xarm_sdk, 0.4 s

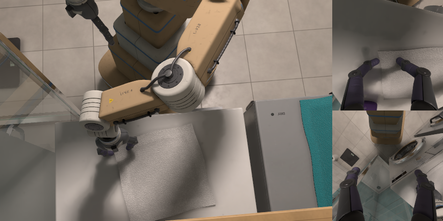R 282 25 1068, 0 0 -100, 0 100 0, 126, tips 0 -74 146, 0 74 147. L 483 274 868, 8 13 -99, -84 54 0, 39, tips 0 28 145, 0 -27 147. Camera 495 472 1935, -18 -15 -97, -65 76 0
right.set_servo_cartesian([282.4, 25.1, 1068.1, -179.9, -0.1, -180.0])
right.set_gripper_position(850)
right.move_thumb(0.0, -74.4, 146.1)
right.move_index(0.0, 73.6, 146.7)
left.set_servo_cartesian([482.5, 274.1, 867.5, 179.9, 8.8, -122.6])
left.set_gripper_position(262)
left.move_thumb(0.0, 28.1, 145.5)
left.move_index(0.0, -27.3, 146.7)

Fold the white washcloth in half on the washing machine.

right.set_servo_cartesian([283.0, 25.3, 1067.8, -179.9, -0.1, -180.0])
left.set_servo_cartesian([482.9, 273.8, 868.1, 180.1, 8.8, -122.7])
left.set_gripper_position(263)
left.move_thumb(0.0, 28.0, 146.1)
left.move_index(0.0, -27.7, 146.9)
